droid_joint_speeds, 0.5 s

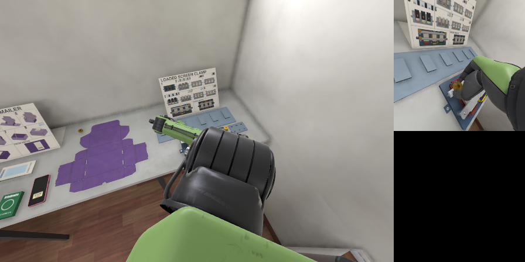R joints 3 36 81 -94 102, 375 -517 127, 0 0 -100, -30 -95 0, 11, tips 15 28 124, 15 65 126, 7 45 63, -10 43 56. Torso joints 898. Base. Head -68 53. Camera 78 -70 845, 23 -56 -79, -93 -37 0

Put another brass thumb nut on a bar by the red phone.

[-0.04, 0.00, -0.05, 0.06, 0.05, 1.00, 0.000, 0.000, 0.000, 0.000, 0.000, 0.000, 0.000, 0.000, 0.000, 0.000, 0.000, 0.000, 0.000, 0.000, 0.000, 0.000, 0.00, 0.00]
